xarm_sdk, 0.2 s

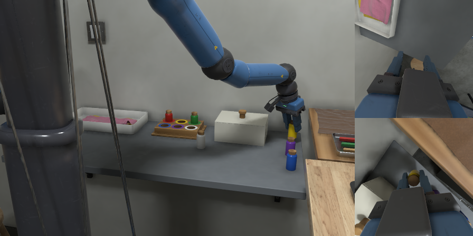R 491 -673 869, 23 -25 -94, -74 -67 0, 31. L 452 271 953, 20 -3 -98, -98 -1 -20, 56. Base. Camera -855 -387 1360, 94 11 -33, 11 -99 -1
right.set_servo_cartesian([491.1, -673.1, 869.4, 180.0, -19.8, -48.0])
right.set_gripper_position(277)
left.set_servo_cartesian([451.7, 271.5, 952.7, -168.3, -1.9, -90.1])
left.set_gripper_position(508)
base.move(0.0, 0.0, 0.0)

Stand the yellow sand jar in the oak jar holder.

right.set_servo_cartesian([490.1, -672.0, 897.1, 180.0, -20.5, -47.5])
right.set_gripper_position(188)
left.set_servo_cartesian([451.5, 271.9, 952.7, -168.3, -2.0, -90.1])
base.move(0.1, 0.1, 0.0)
